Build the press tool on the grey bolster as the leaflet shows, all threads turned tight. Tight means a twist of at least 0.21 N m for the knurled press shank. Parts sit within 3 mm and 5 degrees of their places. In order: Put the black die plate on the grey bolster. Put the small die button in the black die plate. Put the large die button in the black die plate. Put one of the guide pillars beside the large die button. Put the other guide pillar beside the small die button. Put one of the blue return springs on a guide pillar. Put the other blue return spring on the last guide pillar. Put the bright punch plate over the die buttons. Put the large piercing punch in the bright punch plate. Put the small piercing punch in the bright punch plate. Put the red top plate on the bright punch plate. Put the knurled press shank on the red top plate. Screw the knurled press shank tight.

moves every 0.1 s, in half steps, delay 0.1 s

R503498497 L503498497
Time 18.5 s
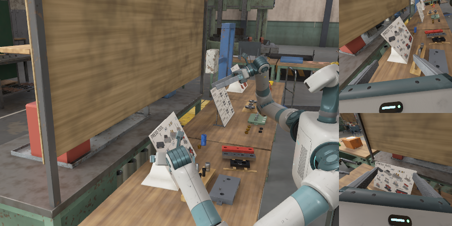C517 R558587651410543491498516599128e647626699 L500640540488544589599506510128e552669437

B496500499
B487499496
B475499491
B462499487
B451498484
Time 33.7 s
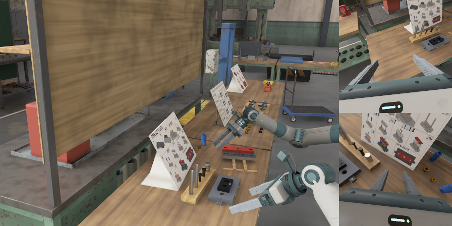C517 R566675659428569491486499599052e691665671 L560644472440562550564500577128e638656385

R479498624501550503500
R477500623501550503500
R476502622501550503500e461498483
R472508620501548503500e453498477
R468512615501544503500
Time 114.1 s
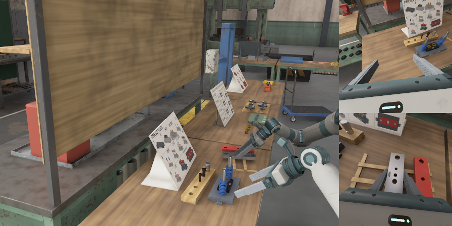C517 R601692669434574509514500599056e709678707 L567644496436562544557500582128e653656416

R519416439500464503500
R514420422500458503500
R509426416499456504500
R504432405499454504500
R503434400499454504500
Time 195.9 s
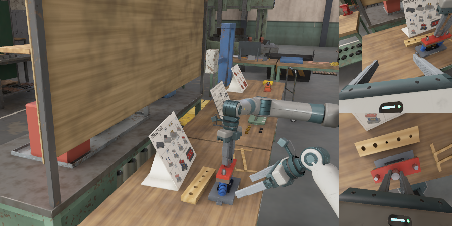C517 R569664582500600500579500562027e622611647 L567644496436562544557500582128e653655416

R503498502500636500500
R503498502500612500500
R503498500500572500500
hold
hold
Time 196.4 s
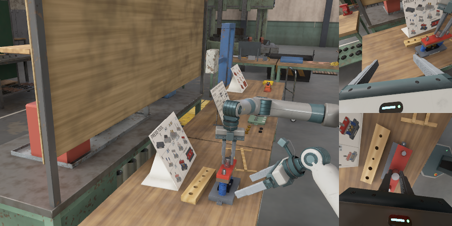C517 R569664582500600500598500482027e622611647 L567644496436562544557500582128e653655416

hold
hold
R503498502500502500529
hold
hold
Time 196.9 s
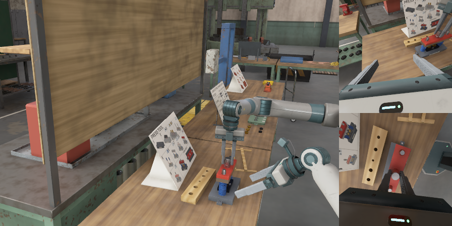C517 R569664582500600500597500477045e622611647 L567644496436562544557500582128e653655416

hold
R502496501
R502486501
R503472500e502478497
R504446501e504454495
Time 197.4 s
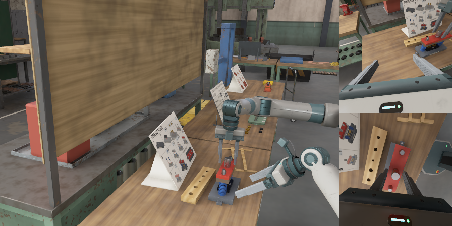C517 R569663582500600500597500477056e622611647 L567644496436562544557500582128e653655416

R508422503e510422497
R527404508e518398509
R552400514e529392527
R575418520e537400543
R585444524e538426552
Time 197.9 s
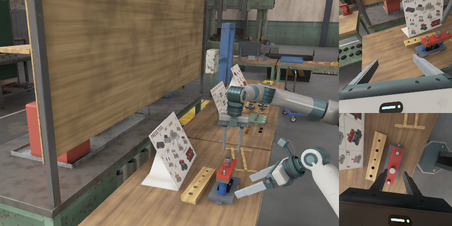C517 R574646583500600500597500477056e625594649 L567644496436562545557500582128e653655416

R573468520e529458545
R552484514e519480532
R530492507e508494513
hold
hold
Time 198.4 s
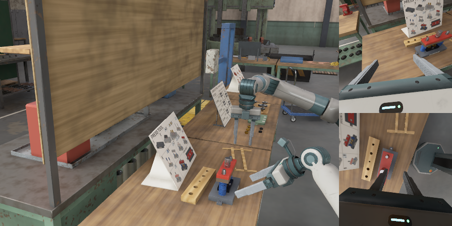C517 R586640586500600500597500477056e631583658 L567644496436562544557500582128e653655416

hold
hold
hold
hold
hold
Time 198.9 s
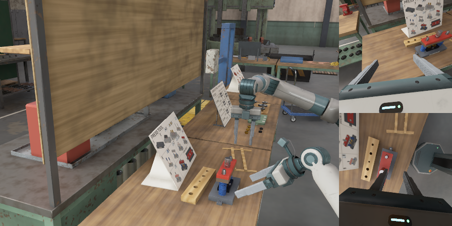C517 R586640586500600500597500477056e631583658 L567644496436562544557500582128e652655416

hold
hold
hold
hold
hold
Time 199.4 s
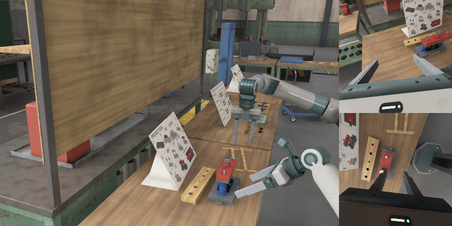C517 R586640586500600500597500477056e631583658 L567644496436562544557500582128e652655416

done
